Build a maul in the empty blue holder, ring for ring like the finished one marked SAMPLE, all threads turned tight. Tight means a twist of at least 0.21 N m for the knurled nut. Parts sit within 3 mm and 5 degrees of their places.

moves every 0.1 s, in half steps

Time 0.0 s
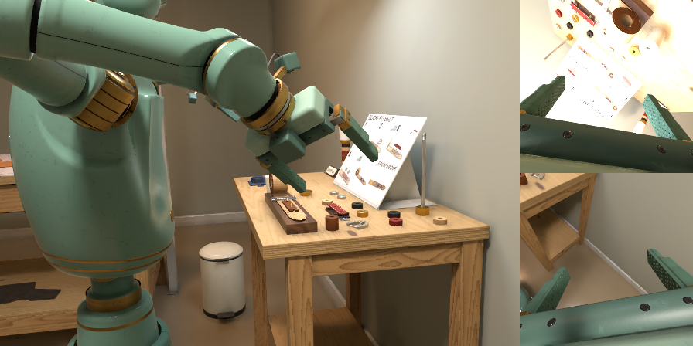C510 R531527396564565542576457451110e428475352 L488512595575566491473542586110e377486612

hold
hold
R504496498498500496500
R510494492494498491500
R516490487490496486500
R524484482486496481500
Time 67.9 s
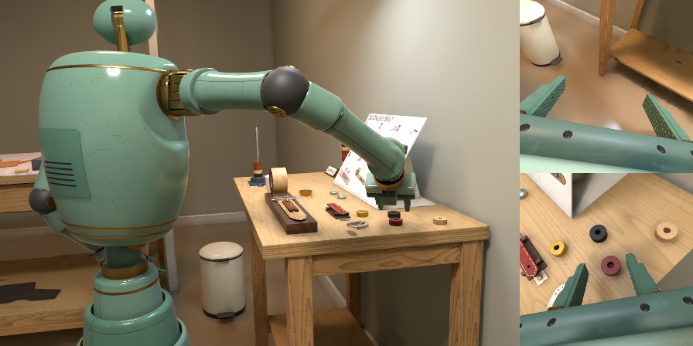C510 R588573515529569567592500460054e516498451 L402652623565554554558512419110e341568554

R509526511
R513538516
R512542515
R506532509
R501518503498500499468
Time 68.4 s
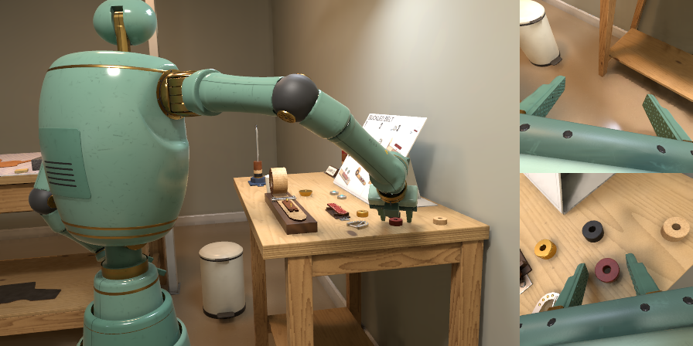C510 R590581518529569567592501460054e522501456 L402653623565554554558512419110e341568554

hold
R499500502
R500498500
hold
hold
hold
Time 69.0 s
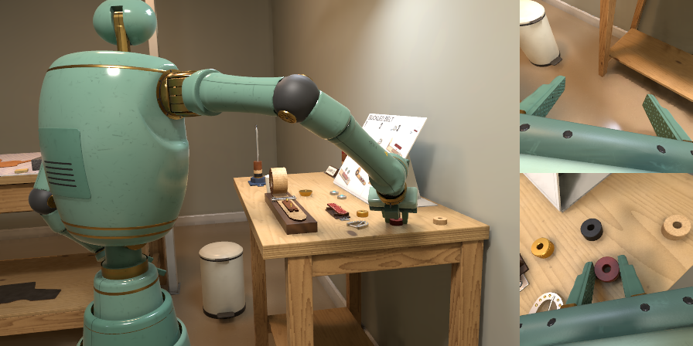C510 R590583518529569566592500460033e522501457 L402652623565554554558512419110e342568554

R499484502
R497466505
R486446524502496501500
R472434546502490501500
R459436571500486500500
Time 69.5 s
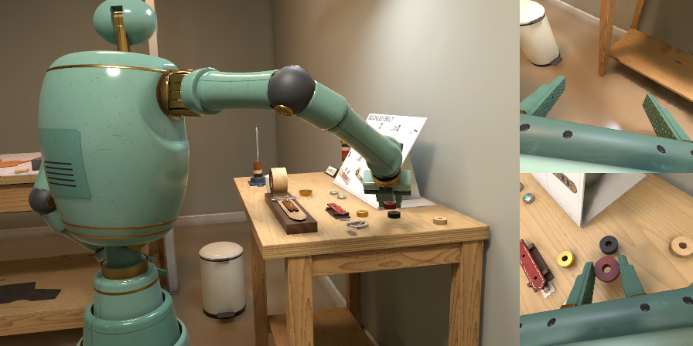C510 R586571524526569567593500464033e520498454 L402652623565554554558512419110e342568554

R450446585500482500500
R448452593502480501500
R446452591502482501500
R446452591502482501500
R445454593500480500500
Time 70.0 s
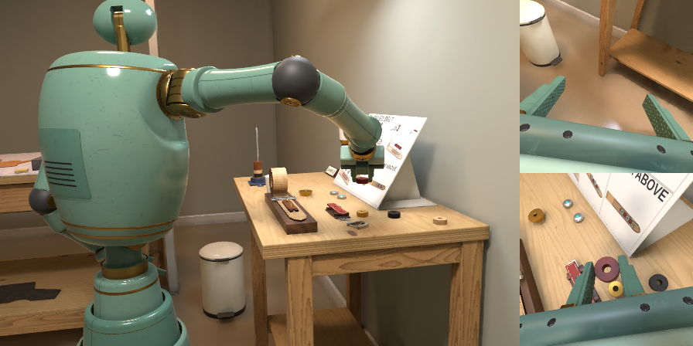C510 R572558548515569571598500480033e522493456 L402652623565554554558512419110e342568554

R445456593500480500500
R445456593502482501500
R445456593502482501500
R445458593500480500500
R445458593500480500500
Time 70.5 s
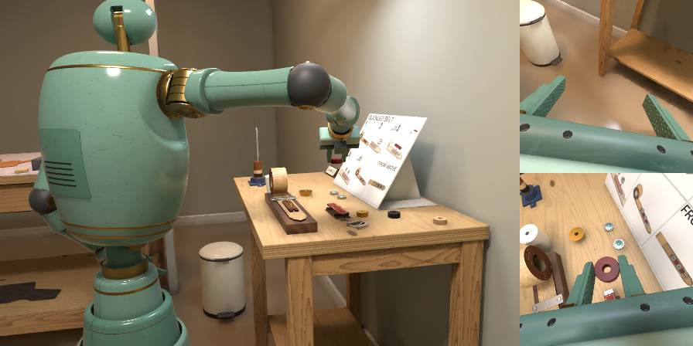C510 R559549569503569572600500496033e529496465 L402652623565554554558512419110e342568554

R445460593502482501500
R442462594502482501500
R442462594502480501500
R444464595501480498500
R444466595501480498500e528510588
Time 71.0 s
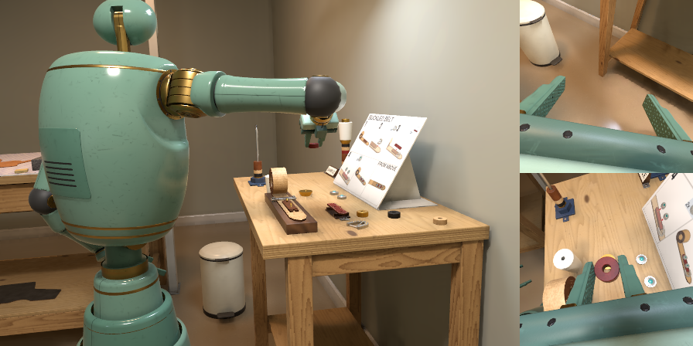C510 R543538596489569572599500515033e537501483 L402652623565554554558512419110e342568554

R444466595500482500500e524502593
R442468594500480500500e519498594
R441472595500480500500
R441472595502480501500
R442472594502482501500
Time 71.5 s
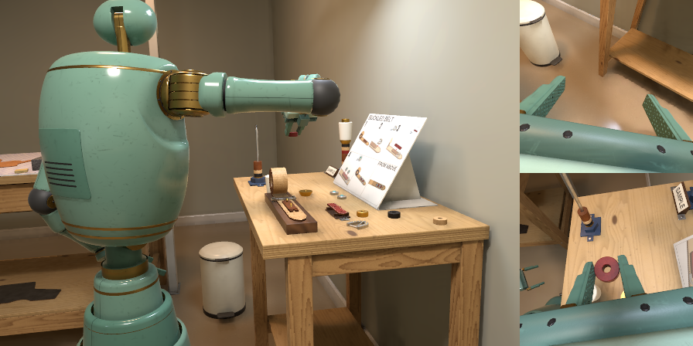C510 R528530621476569568595501532033e541501509 L402652623565554554558512419110e341568554

R442474594501482498500
R442474594501480498500
R442476594501480498500
R442476594502482501500
R442478594502482501500
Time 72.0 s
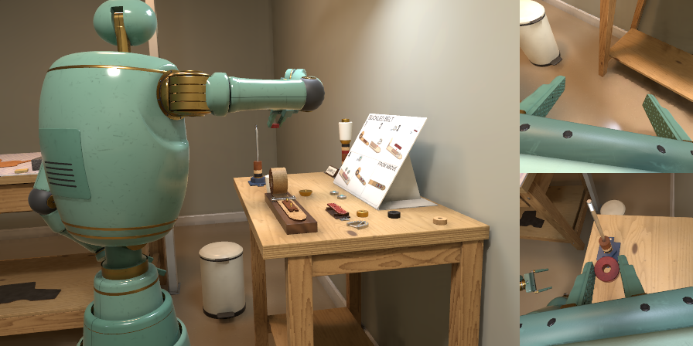C510 R513524645464569563587501549033e536499537 L402653623565554554558512419110e341568554

R443478592501482498500
R448480585501482498500
R458484566501486498500
R474490543503492499500
R489494519
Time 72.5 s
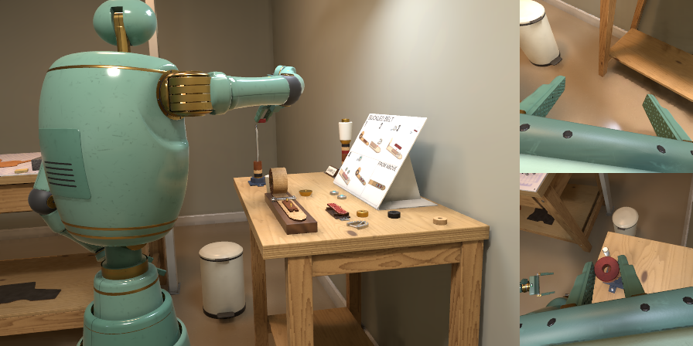C510 R502520663457569558580500559033e523495559 L402653624565554554558512419110e341568554

R498498506
R500498500500500500500
R500500500
hold
R500500500
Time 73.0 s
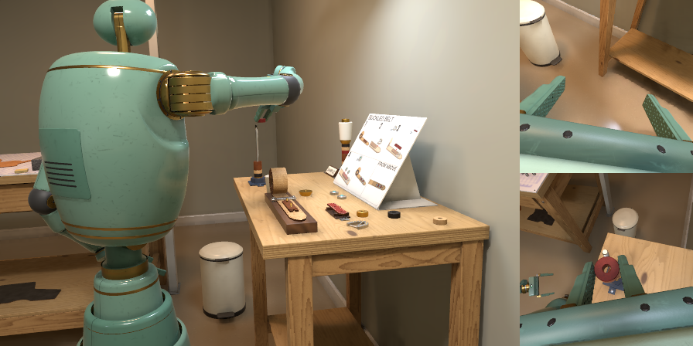C510 R502520663457569558580500559033e522495560 L402653623565554554558512419110e341568554

R494500508
R486500517
R478500526
R476502529
R480508523
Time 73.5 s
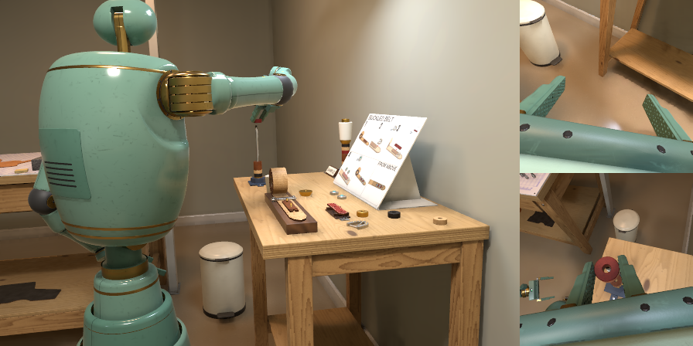C510 R498521669457569558580500559033e517495565 L402653623565554554558512419110e341568554

R488514514
R494516506
R495514504
R496514502
R498512499
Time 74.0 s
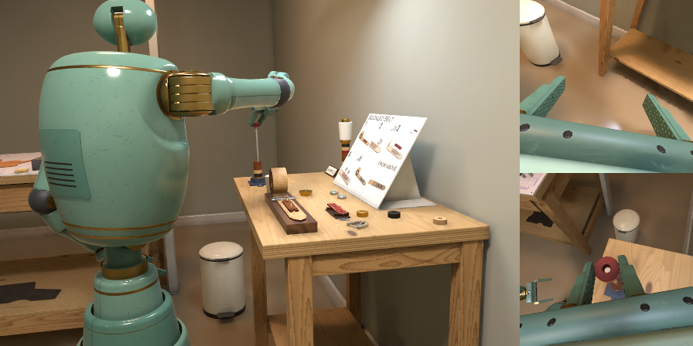C510 R496525670457569558581500559033e515497567 L402653623565554554558512419110e341568554

hold
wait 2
R500500500
hold
R500510500
R498526499
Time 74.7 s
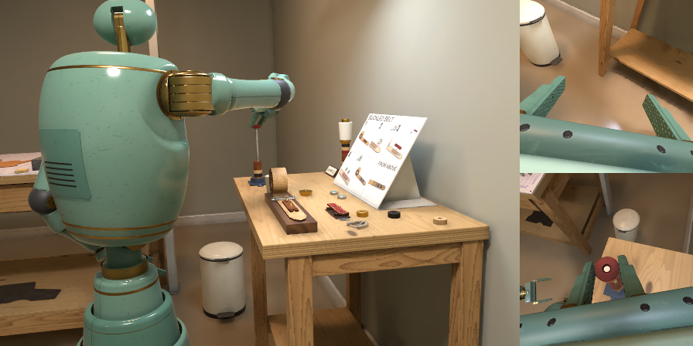C510 R496527670457569558581500559033e515498566 L402652623565554554558512419110e341568554

R498552499
R499576497
R501592498
R499598497
R498592499
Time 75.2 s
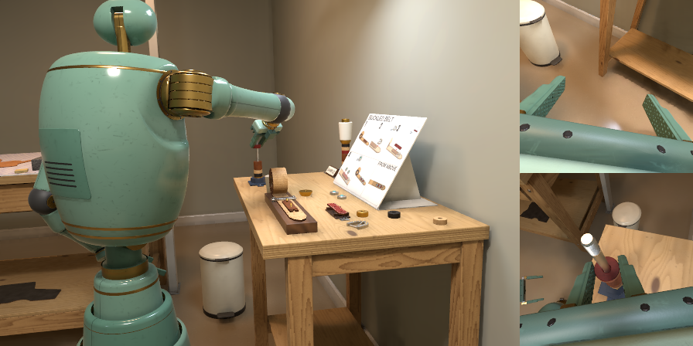C510 R496546670457569558580500559033e515508566 L402653623565554554558512419110e341568554

R498584499
R498564499
R498538499
R498514499
hold
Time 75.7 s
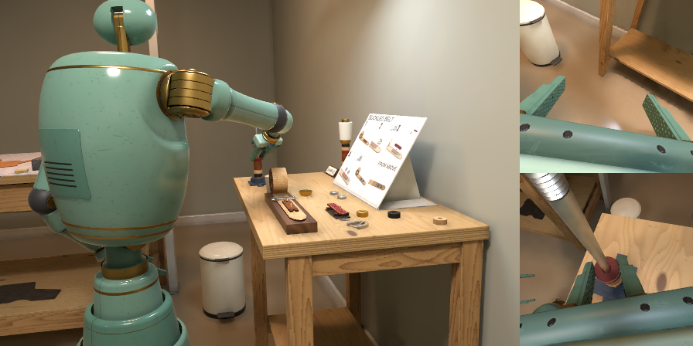C510 R497559670458568559581499559033e512515566 L402652623565554554558512419110e341568554

R498506499
hold
hold
R497506498497500501521
R497504498
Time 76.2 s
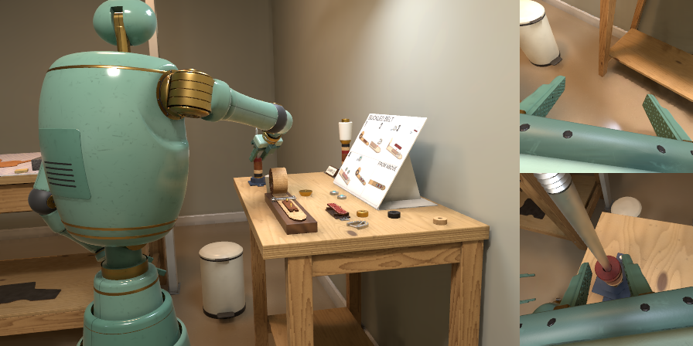C510 R496560670457569558581500559054e512516566 L402653623565554554558512419110e341568554

R497498501
R501492498
R508486488
R519480475
R536468454500502500500
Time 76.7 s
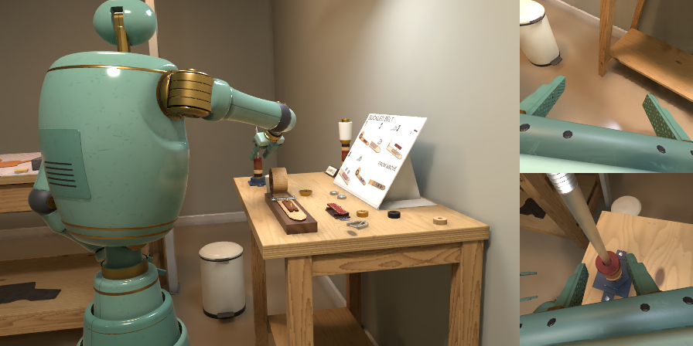C510 R499557667457569558581500559054e515515564 L402653623565554554558512419110e341568554

R549460434500508500500
R561460420499516502500
R567466415497522501500
R571470412497526501500
R572472411496530502500
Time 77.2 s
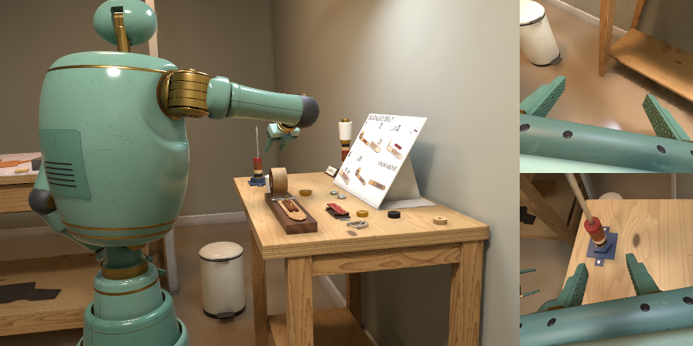C510 R515548646469570564590501543054e533511541 L402653623565554554558512419110e341568554

R571472408496530502500
R573472409496530502500
R573474409497530501500
R574476408496530499500
R574478408494530501500
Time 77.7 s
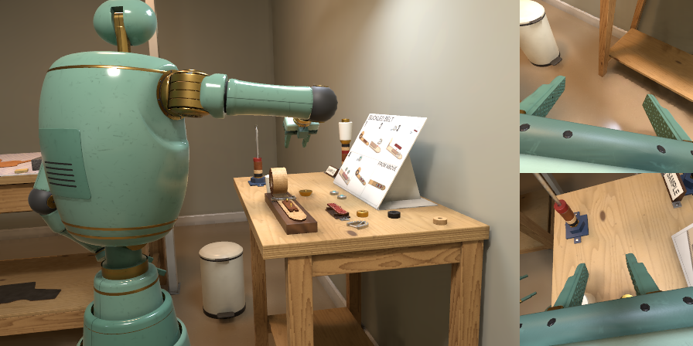C510 R534542622486572568598502517054e540506515 L402652623565554554558512419110e341568554

R574482408496532502500
R575486406496532502500
R575488403497530501500
R575490403496530499500
R573494405496532499500
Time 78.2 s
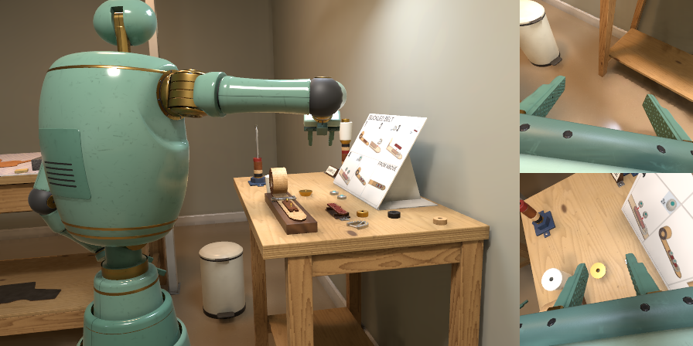C510 R553539598505574568599503489054e539501491 L402652623565554554558512419110e341568554

R573498405496532502500
R573504405496532502500
R573510405496530499500
R573516405496530499500
R571524405496530499500
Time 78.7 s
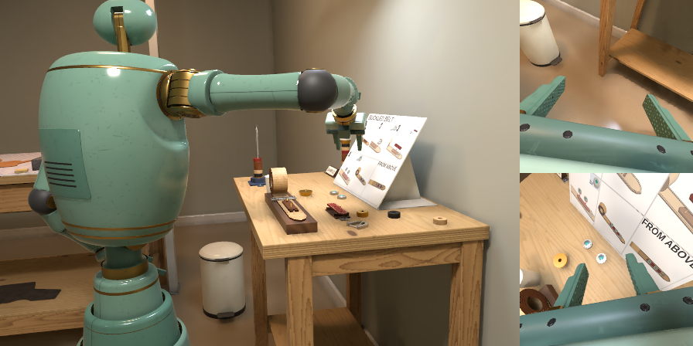C510 R573541573523576561592504462054e533498474 L402652623565554554558512419110e341568554

R571530405497530501500
R568536406497530501500
R567538407496530499500
R566542409496528499500
R566546409496528499500
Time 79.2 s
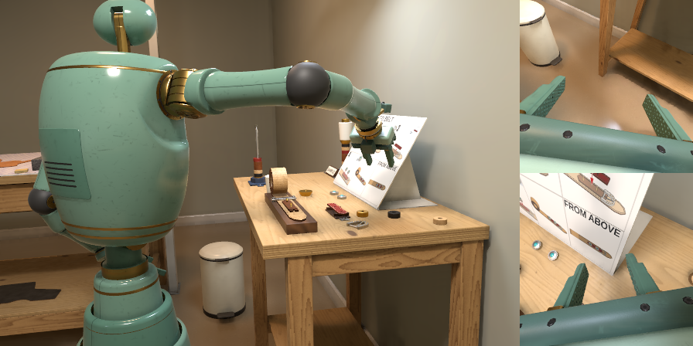C510 R591551549537577551579503439054e528495465 L402652623565554554558512419110e341568554

R566548409497528501500
R563550412497528501500
R562554411496528499500
R561554413496528499500
R560554415496528499500
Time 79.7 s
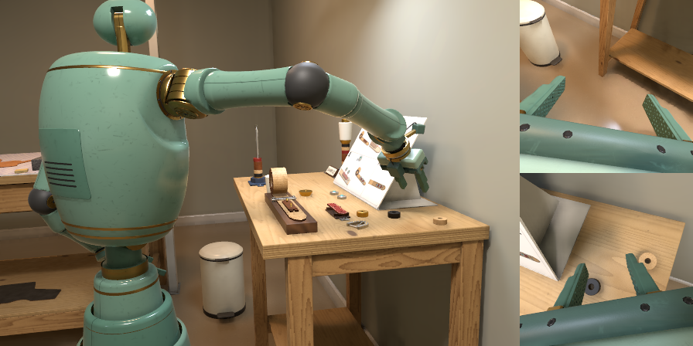C510 R607565526548579539562501421054e528495464 L402652623565554554558512419110e341568554

R555552421497526501500
R543540440498520499500
R531528458498514499500
R514514478
hold
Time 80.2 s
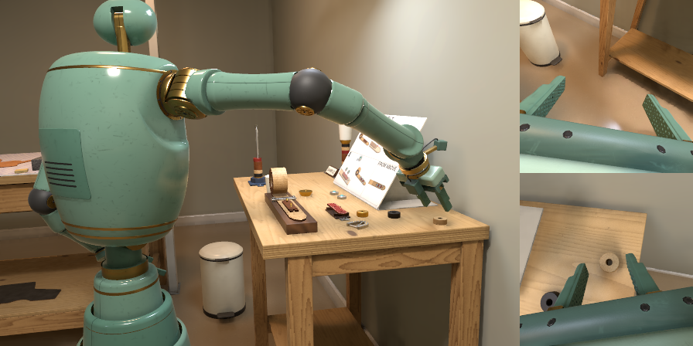C510 R616574515552579531551501414054e530498467 L402652623565554554558512419110e341568554

R500498500
hold
R502500501
R507514504
R513528506
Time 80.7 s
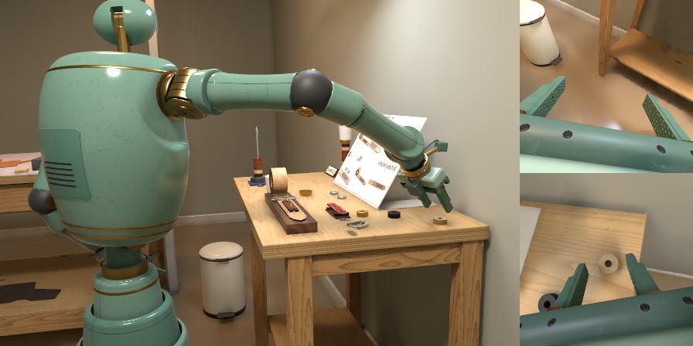C510 R617575515552579531551500414054e530499468 L402652623565554554558512419110e341568554

R518540509
R517542507
R511534505
R504520501498500499468
hold
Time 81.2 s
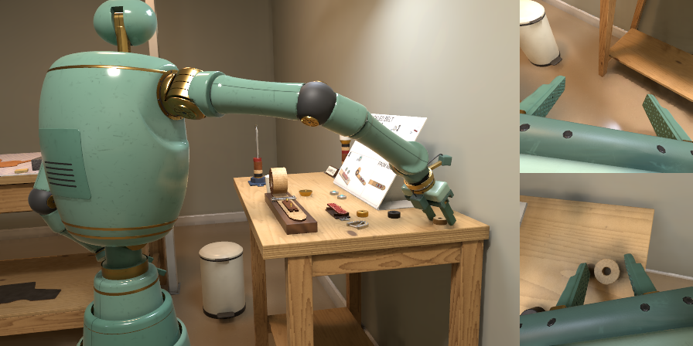C510 R620583517552579531551500414036e533505474 L402652623565554554558512419110e341568554

hold
R500498500
hold
hold
hold
hold
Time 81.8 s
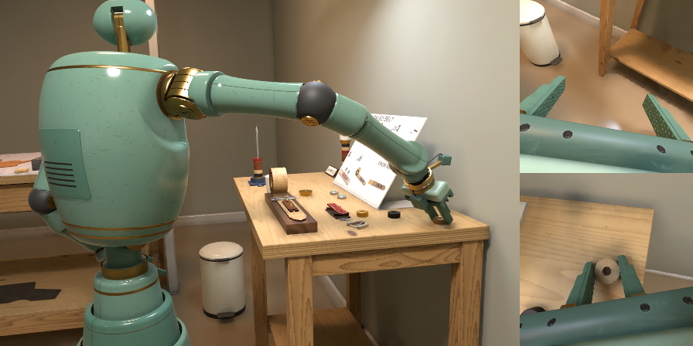C510 R620583516552579531551500414033e533504474 L402652623565554554558512419110e341568554

R499484502
R497466505
R486440517502496501500
R472424534502490501500
R458420552500486500500
